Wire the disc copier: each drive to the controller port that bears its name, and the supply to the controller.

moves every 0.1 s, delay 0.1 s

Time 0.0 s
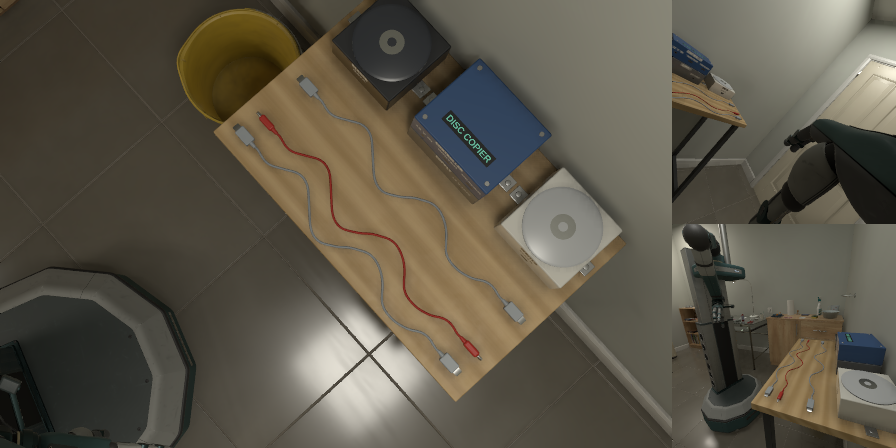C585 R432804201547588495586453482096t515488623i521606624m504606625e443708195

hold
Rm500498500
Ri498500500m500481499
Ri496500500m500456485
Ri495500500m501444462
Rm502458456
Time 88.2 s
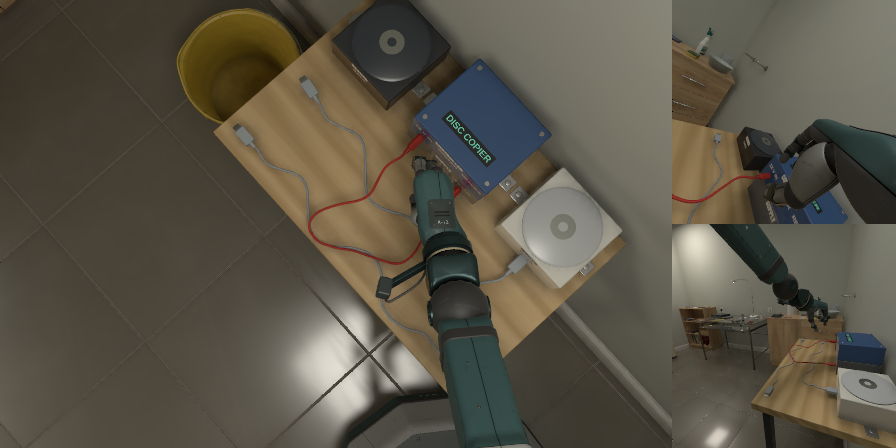C585 R532801293489592537504463593020t515522625i515572625m507543574e547710178

B560497453
B564497450
B568497449
B569497446
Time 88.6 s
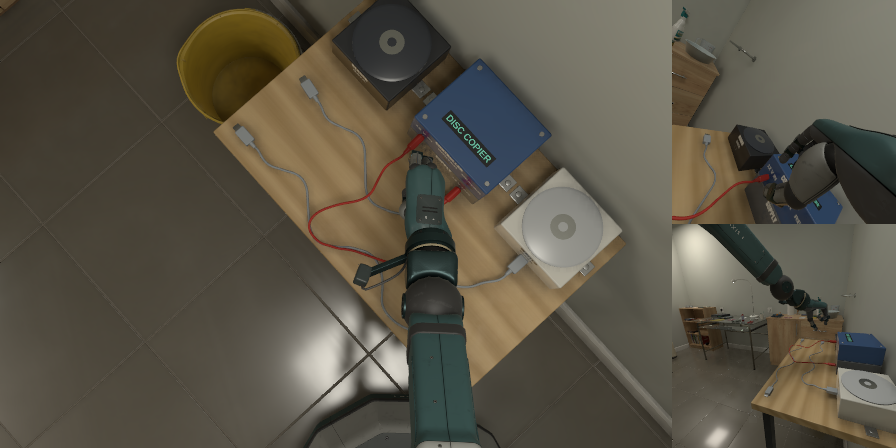C585 R530801295495592538517463591020t515522625i515572625m507543574e529710179

R501500500500500500500 B570496445
B569496446
B567497449
B563497453
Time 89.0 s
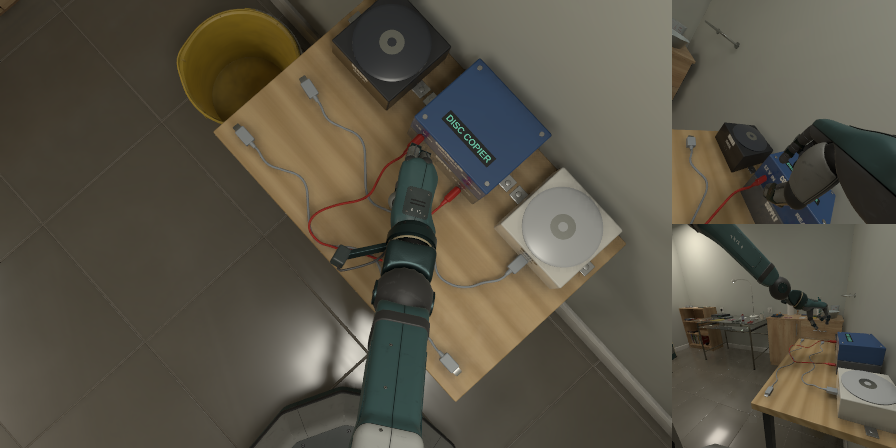C585 R528801298501592539532463587020t515522625i515572625m507543574e509710183

B558497455
B551497460
B543498467
R501500500 B535499474
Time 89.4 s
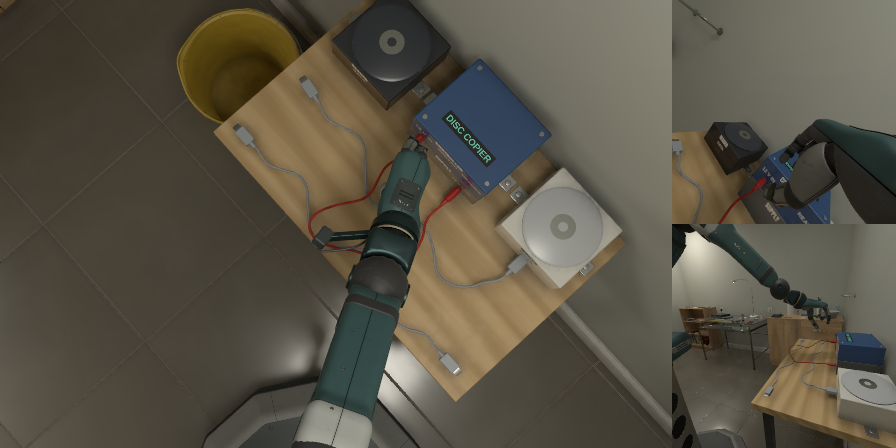C585 R527801301506592538543463582020t515522625i515572625m507543574e492710190

B526499481
R500500500 B517499488
R500500500 B507499495
R500500500
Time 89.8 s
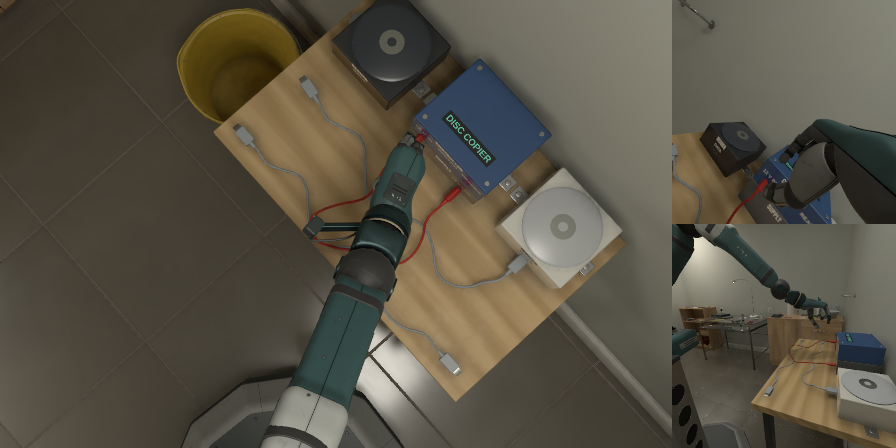C585 R526801302508592538547463580020t515522625i515572625m507543574e484710193

hold
hold
hold
hold
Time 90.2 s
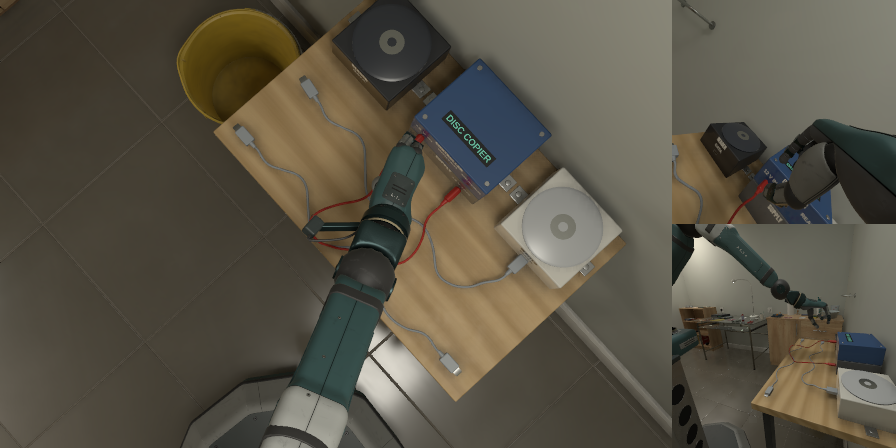C585 R526801302508592538546463580020t515522625i515572625m507543574e484710194

hold
hold
hold
R493505505503503506500t500503499i500497499 B500500500
R485512512505506513500t501508499i501493499m500500499
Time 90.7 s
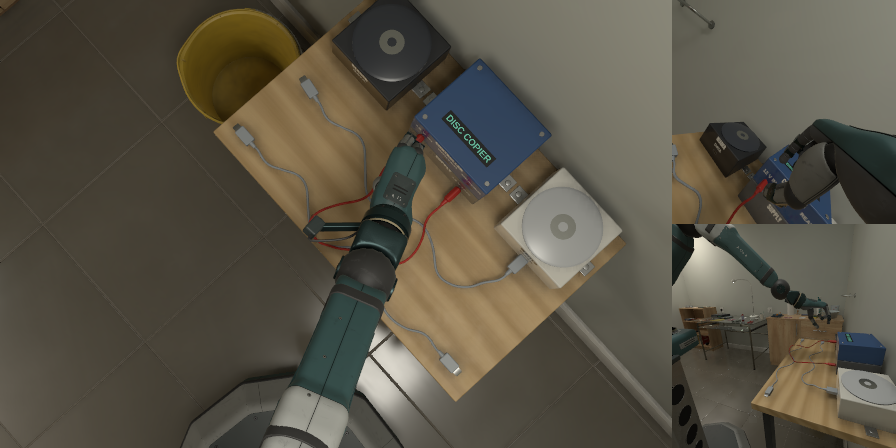C585 R526801302508592538547463580020t515522625i515572625m507543574e484710194

R478518518508508519500t500503500i500497500m500501500
R474521521509510523500t501507499i501493499m500500498
R472523522509511526500t499496501i499503501m500500501
R471523523509511526500
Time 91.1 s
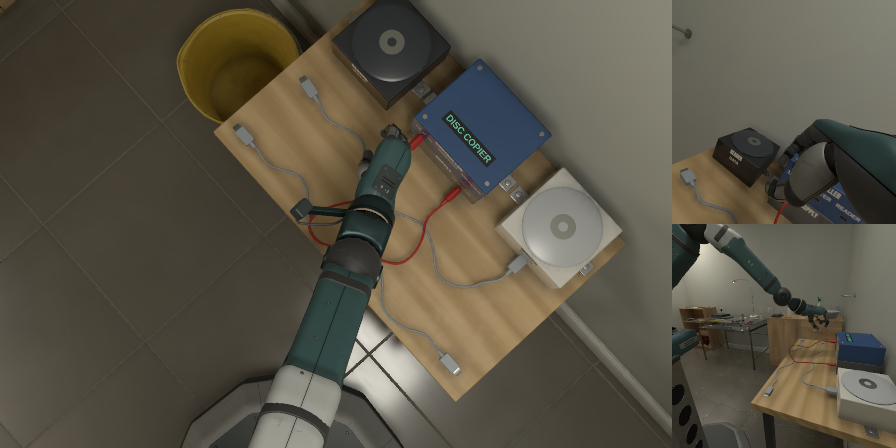C585 R517808309490587547564469570013t516527624i516567625m507543573e484714200

R470526524509511526500
R471529525509510525500
R475535525506508521500
R481538524504506516500
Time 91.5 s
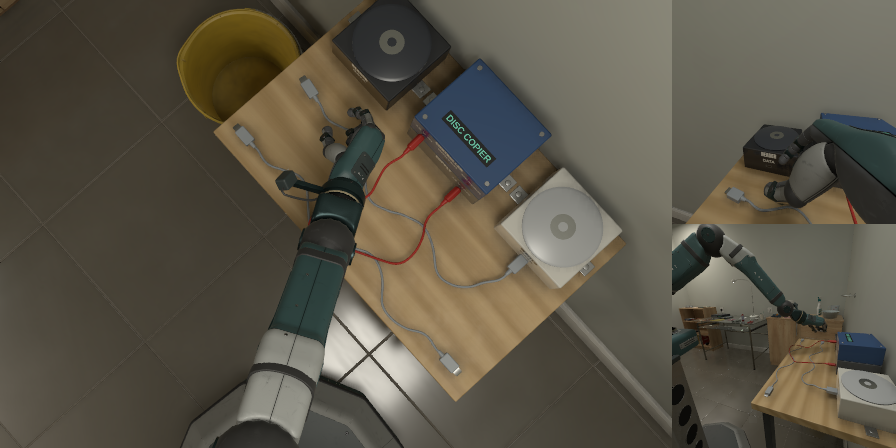C585 R504818320468572561582489556018t515524625i515570626m507543574e482724209

R489534519503503509500
R496526513
R499513506
R500504502
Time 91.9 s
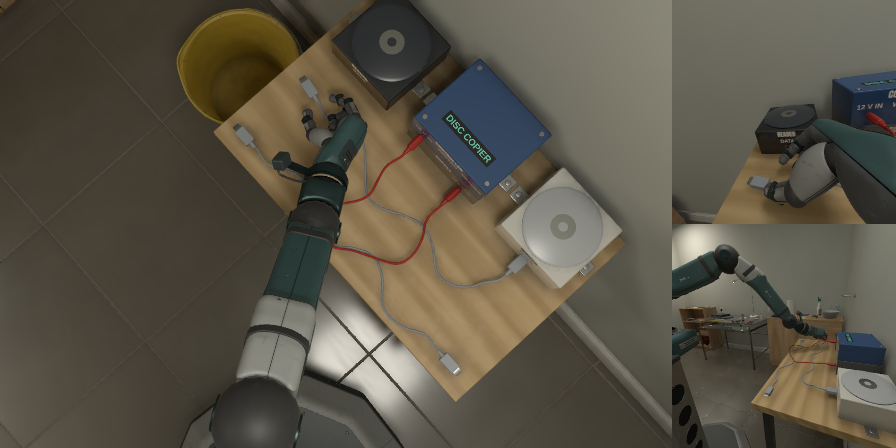C585 R499832328461564566586500551018t515524625i515570626m507543574e481737218

hold
hold
R497503506500499500500
R494507512
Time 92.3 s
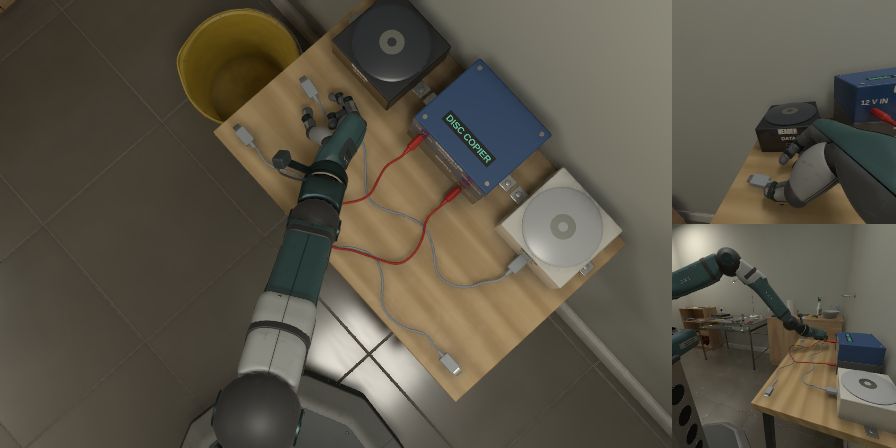C585 R499833329461564566586500551018t515524625i515570626m507543574e481738219

R493511515499498500500
R494512514
R495511510500499500500
R497510506
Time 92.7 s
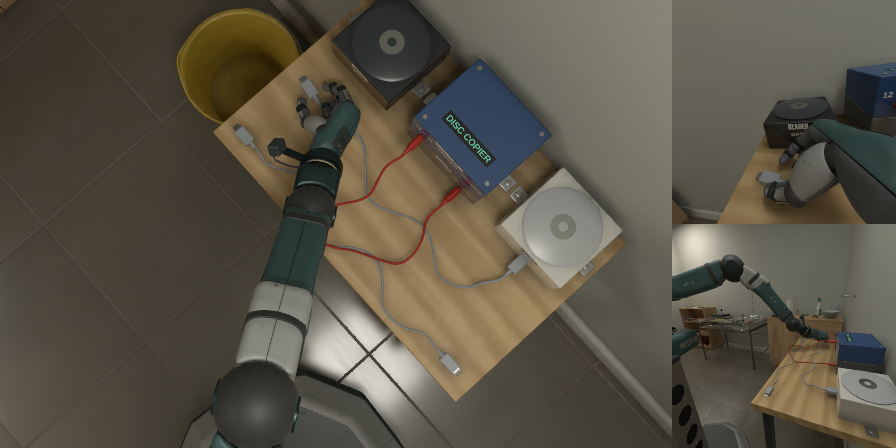C585 R496837335459565564585500553018t515524625i515570626m507543574e480744222

R499508502
R500505501
hold
hold
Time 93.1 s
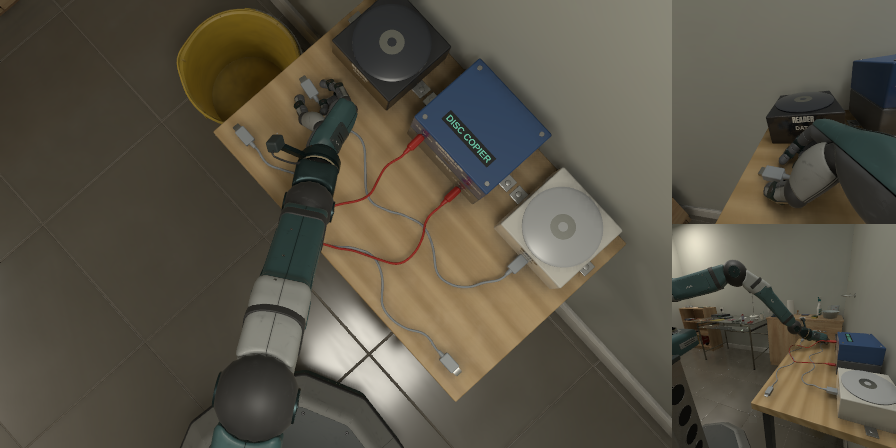C585 R495841336459565564585500553018t515523625i515570626m507543574e480748223

Rt499507500i500494500
hold
Rt499508499i500493499
Rt499507499i500493499
